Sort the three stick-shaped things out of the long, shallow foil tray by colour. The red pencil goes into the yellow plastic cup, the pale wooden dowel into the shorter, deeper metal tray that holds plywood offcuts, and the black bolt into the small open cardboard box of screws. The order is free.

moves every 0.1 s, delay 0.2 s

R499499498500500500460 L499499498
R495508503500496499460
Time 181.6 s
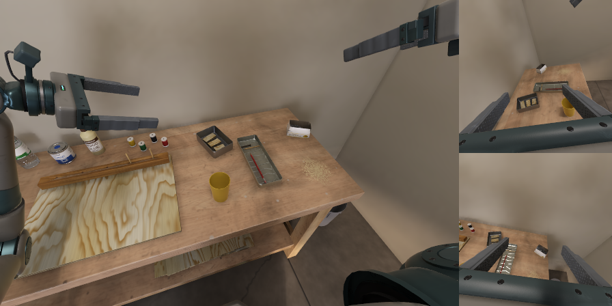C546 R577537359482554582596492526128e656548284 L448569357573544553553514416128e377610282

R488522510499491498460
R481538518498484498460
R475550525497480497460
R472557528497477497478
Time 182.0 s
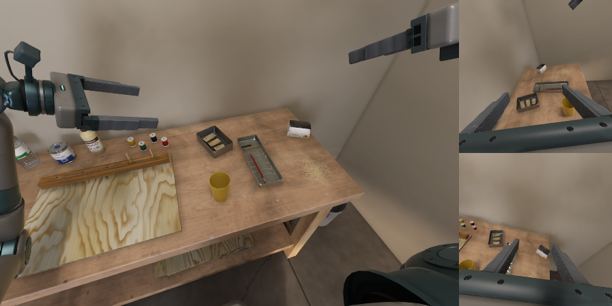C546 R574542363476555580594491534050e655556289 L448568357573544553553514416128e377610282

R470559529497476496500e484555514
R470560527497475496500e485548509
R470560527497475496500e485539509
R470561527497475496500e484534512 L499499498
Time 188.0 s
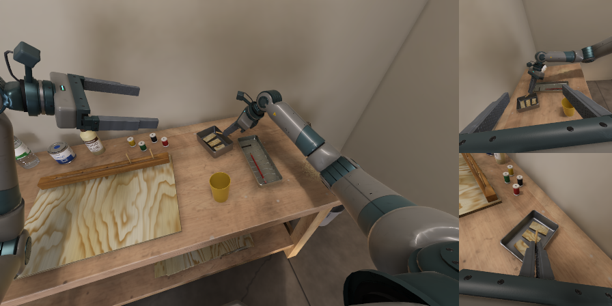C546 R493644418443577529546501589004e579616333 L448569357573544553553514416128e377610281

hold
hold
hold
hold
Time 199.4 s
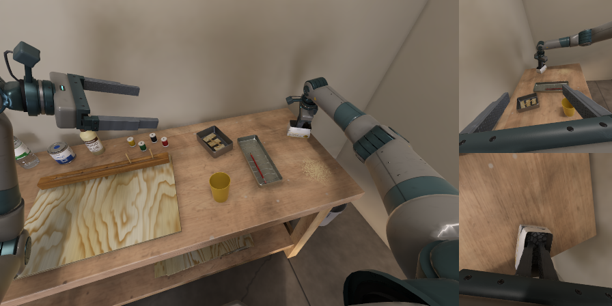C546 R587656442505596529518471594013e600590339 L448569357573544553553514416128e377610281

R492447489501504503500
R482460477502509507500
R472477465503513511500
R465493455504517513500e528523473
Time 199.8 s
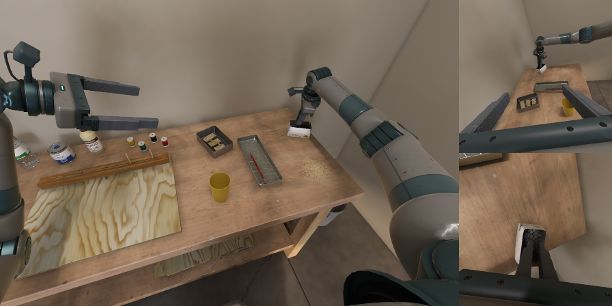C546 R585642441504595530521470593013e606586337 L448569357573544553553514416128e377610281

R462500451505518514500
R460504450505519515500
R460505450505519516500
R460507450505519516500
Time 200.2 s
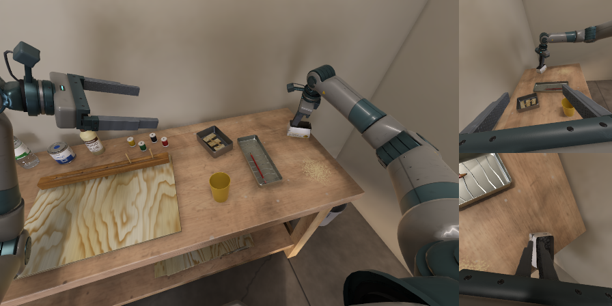C546 R574639428497594535541469586013e616593328 L448569357573544553553514416128e377610281

R460507450504519516500
R460508450504519516500
R460508451505518516500
R461508451505518516500
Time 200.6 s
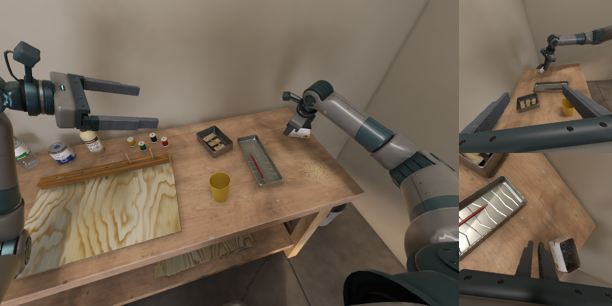C546 R560642411489589543566474571013e622600318 L448569357573544553553514416128e377610281

R461507451505518515500e499532475
R461508451505519515500
R461508451505519515500
R462508452505519515500
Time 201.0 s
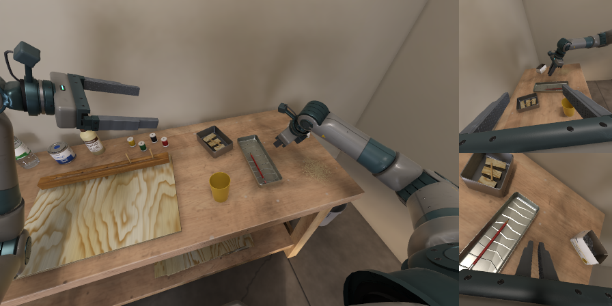C546 R549644397484585550581481556013e623610310 L448569357573544553553514416128e377610281

R464507453505518515500
R468507458504516513500
R474505466503513511500
R483503478502509507500
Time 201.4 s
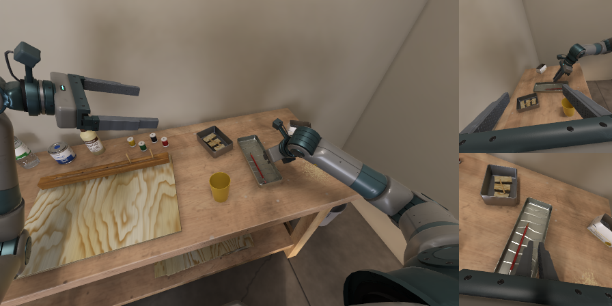C546 R537647382482579559593493537013e618622302 L448569357573544553553514416128e377610281

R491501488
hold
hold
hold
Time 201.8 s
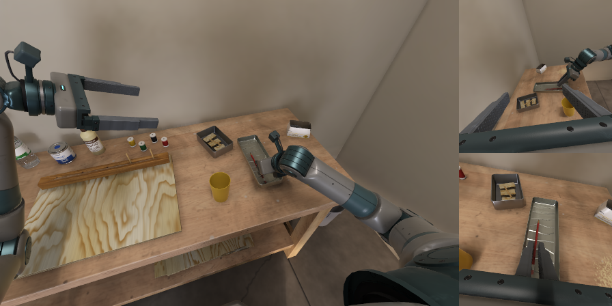C546 R532649376482576562596500528013e614628298 L448569357573544553553514416128e377610282

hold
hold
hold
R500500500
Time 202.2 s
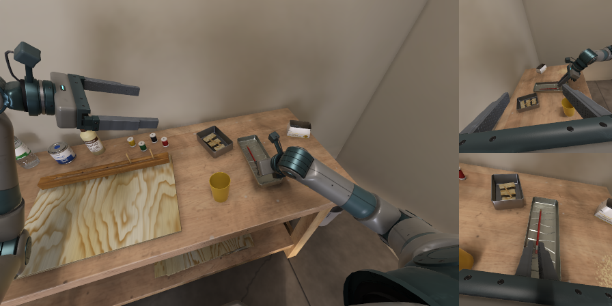C546 R531649376482576562596500528013e614628298 L448569357573544553553514416128e377610281

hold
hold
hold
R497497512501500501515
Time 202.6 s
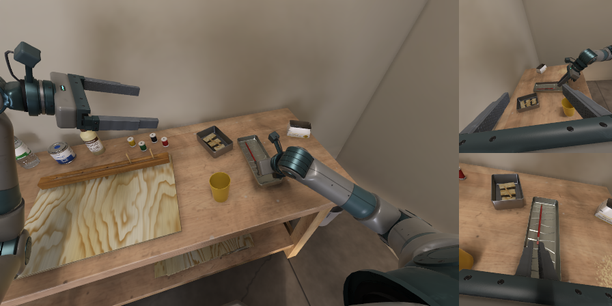C546 R531649376482576562596500528013e614628298 L448569357573544553553514416128e377610281

R493494526502500501500
R489493539503500501500
R488494545
R489499542503500501500
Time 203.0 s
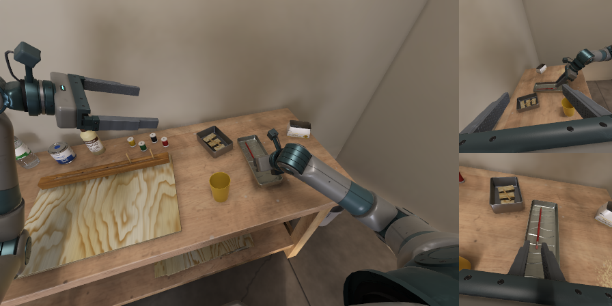C546 R530648383482575563596500528028e611628302 L448569357573544553553514416128e377610282

R491503534
R495504520
R498502510
hold
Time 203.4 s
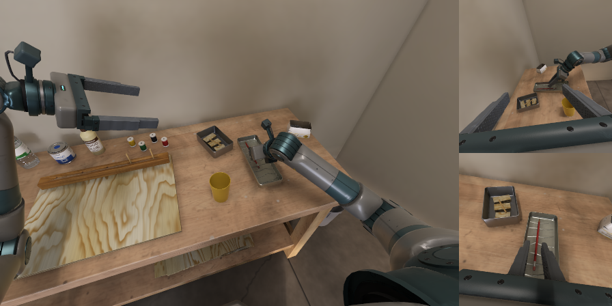C546 R527649395481574565596500528028e606628306 L448569357573544553553514416128e377610281

hold
hold
hold
R501507500
R502516501
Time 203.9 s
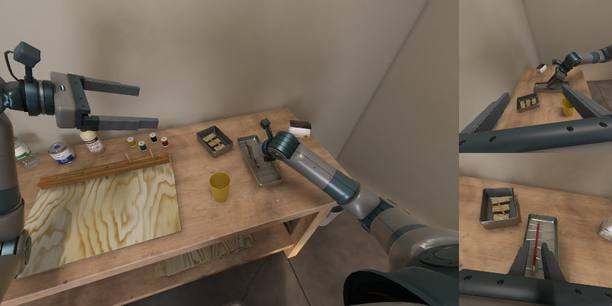C546 R527649396481573565596500528028e606628307 L448569357573544553553514416128e377610281

R502522501
R502522500
R501519499
R500515499
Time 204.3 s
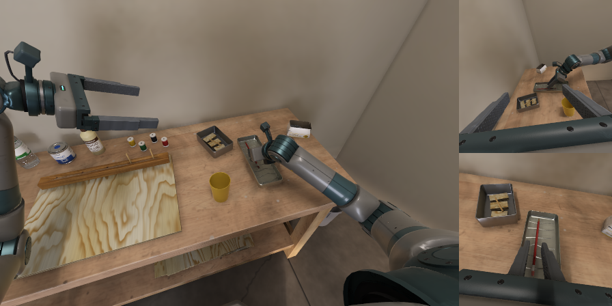C546 R527655396481573565596500528028e606630304 L448569357573544553553514416128e377610281

R500511499
hold
hold
hold
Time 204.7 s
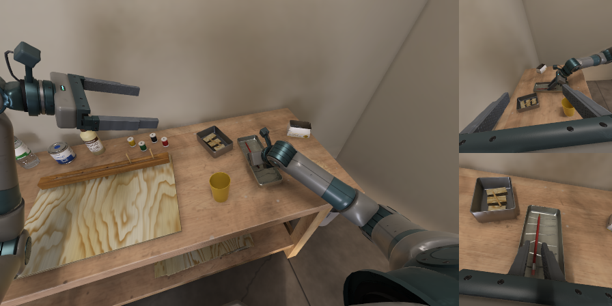C546 R527659396481573565596500528028e606631303 L448569357573544553553514416128e377610281

hold
R501499499500500500472
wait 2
R500498499
hold
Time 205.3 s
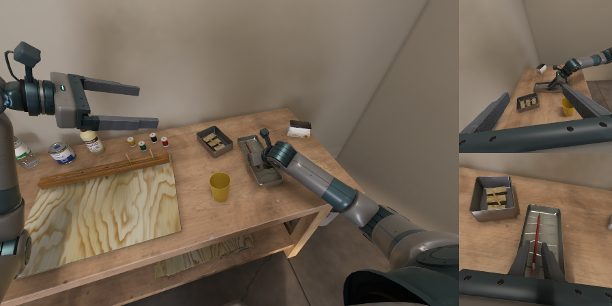C546 R527659396481573565596500528028e606631303 L448569357573544553553514416128e377610281

hold
hold
hold
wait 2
R501484495
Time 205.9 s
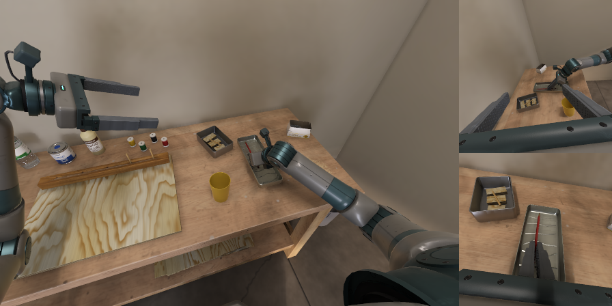C546 R527659396481573565596500528006e606631303 L448569357573544553553514416128e377610281

R500468492498500499500
R496457485492499497500
R491455479485498494500
R486456473480497492500e473471553
R483456469477497490500e473461559
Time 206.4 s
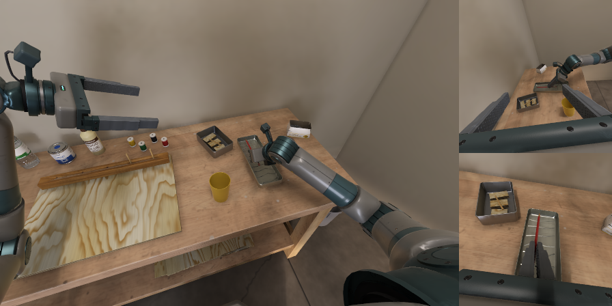C546 R527650394482576562596500528006e605627309 L448569357573544553553514416128e377610281

R482457466476497490500e473451561
R481456464476496490500e472445559
R481457462476496490500e471443554
R481457461476496490500e473436551
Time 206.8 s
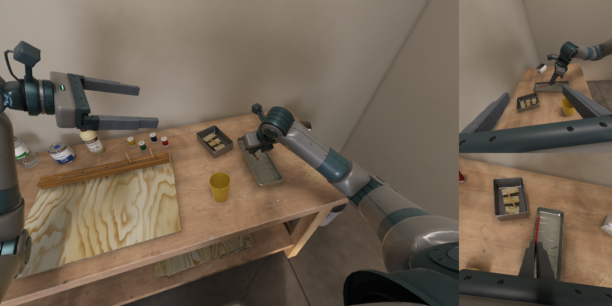C546 R521637384488590542595498531006e597613327 L448569357573544553553514416128e377610281

R480458460476497490500e476428547
R480459460475497490500e478424542
R479460459475497490500e475425536
R479461458475497491500e470431530
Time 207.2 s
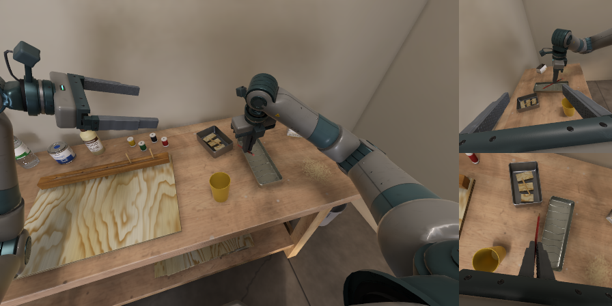C546 R514622371498599514593497536006e589592343 L448569357573544553553514416128e377610281

R477462456476498491500e467440524
R476465454476498491500e464449519
R474470452476497491500e460459515
R473477451476497491500e458466512
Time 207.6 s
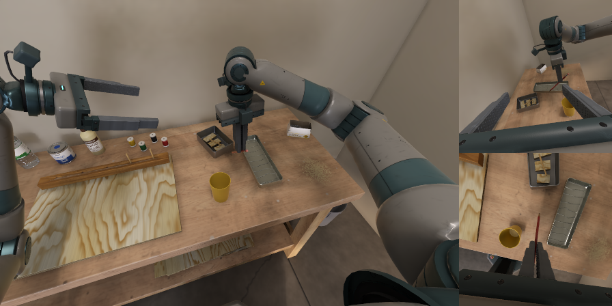C546 R507612359507599491592497540006e580572351 L448569357573544553553514416128e377610281

R474488455478497492500e461474509
R478497461482498493500e467482506
R486501474488499495500e478491503
hold
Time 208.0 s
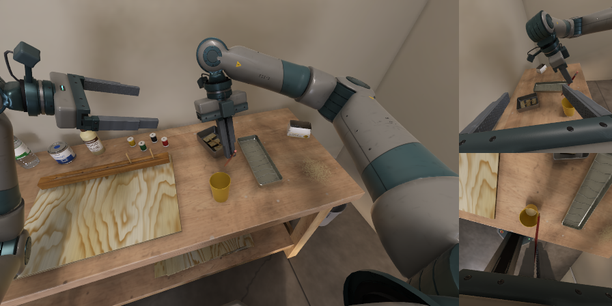C546 R498605343518592464590499544006e568561355 L448568357573544553553514416128e378610282

hold
hold
hold
hold
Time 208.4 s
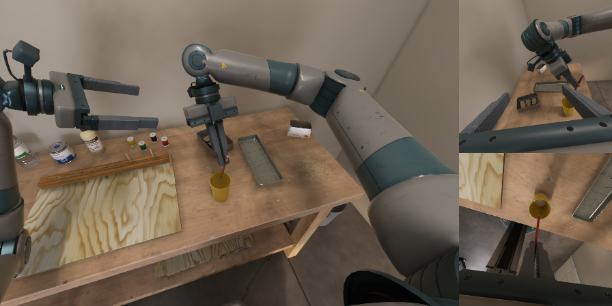C546 R496606340520589459590500544006e565561355 L448568357573544553553514416128e378610281

hold
hold
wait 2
R501514501e502497500
R500529504e503495500
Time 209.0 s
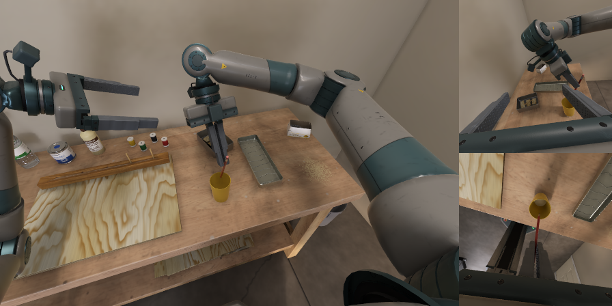C546 R496606340520589459590500544006e565561355 L448568357573544553553514416128e378610281

R499541506e503493500
R498546507e500494500
R498548507e497503500
R498548506e494511500
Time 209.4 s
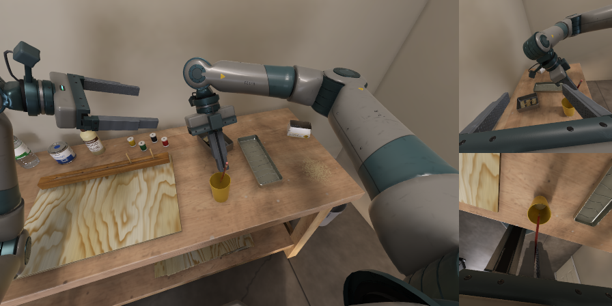C546 R496618342521589459590500544006e566559355 L448569357573544553553514416128e378610281

R498543505e495518499
R498533504
R499521502
hold
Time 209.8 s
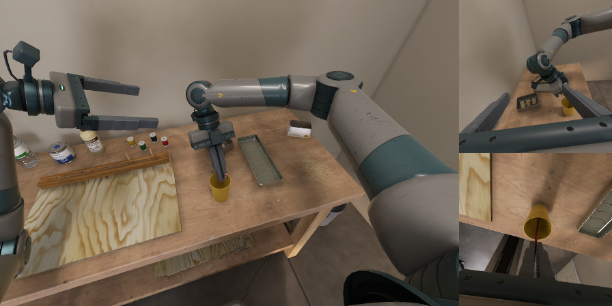C546 R495631344520589459590500544006e564563355 L448569357573544553553514416128e378610281

hold
hold
hold
R501499499500500500524
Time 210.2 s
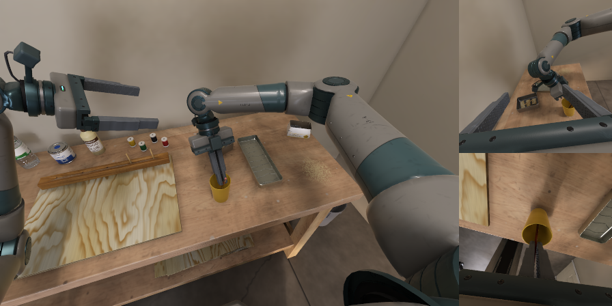C546 R495635344520589459590500544006e564565355 L448569357573544553553514416128e378610281

hold
hold
hold
hold
hold
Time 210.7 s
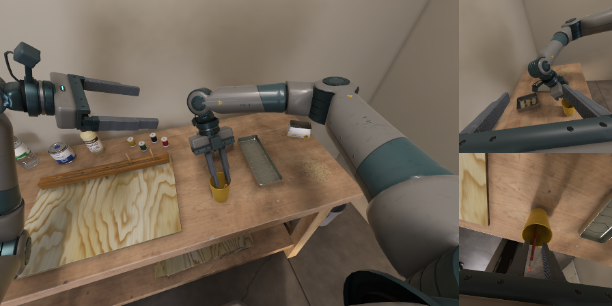C546 R495635344520589459590500544030e564565355 L448569357573544553553514416128e378610281

R499485502501500501531
R499472505503500502500
R501462509508500505500
R505460512514500507500
R512462516518500509500
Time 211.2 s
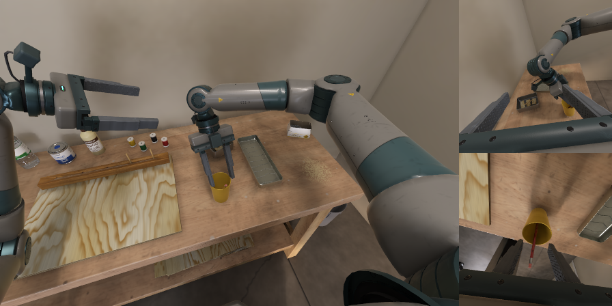C546 R494630345519590461590500544061e566561355 L448569357573544553553514416128e378610281

R518464518520500510500
R525469519521500511500
R529473519521500511500
R531478516520500510500
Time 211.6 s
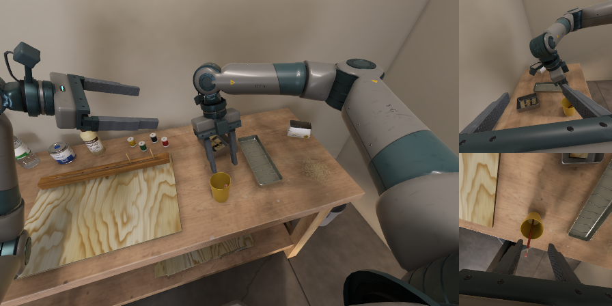C546 R498618351510597480590500544061e578552354 L448569357573544553553514416128e378610281

R530483512517500508500
R521490507512500506500
hold
hold
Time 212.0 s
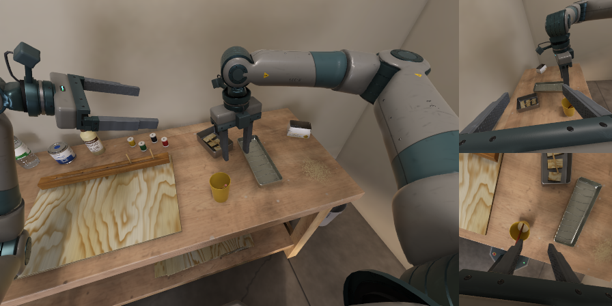C546 R507611356499600501590500544061e594548349 L448569357573544553553514416128e377610281

hold
R500499499
hold
hold
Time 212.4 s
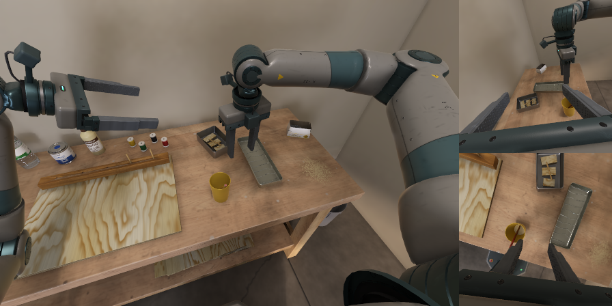C546 R509611357497600505590500544061e596548348 L448569357573544553553514416128e377610281

hold
hold
hold
hold
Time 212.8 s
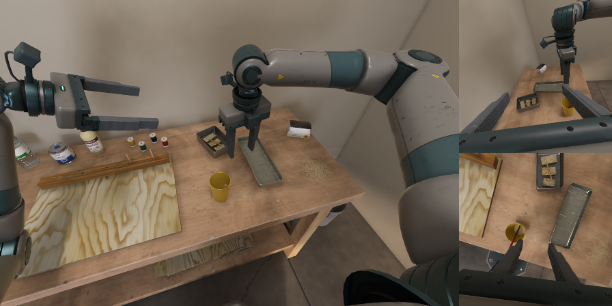C546 R509610357498600505590500544061e595548348 L448569357573544553553514416128e377610281

hold
hold
hold
hold
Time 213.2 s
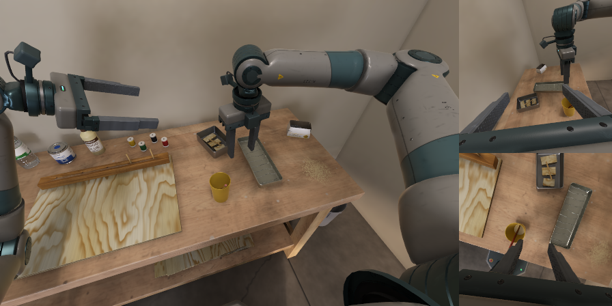C546 R509610357498600505590500544061e596548348 L448569357573544553553514416128e377610281

done
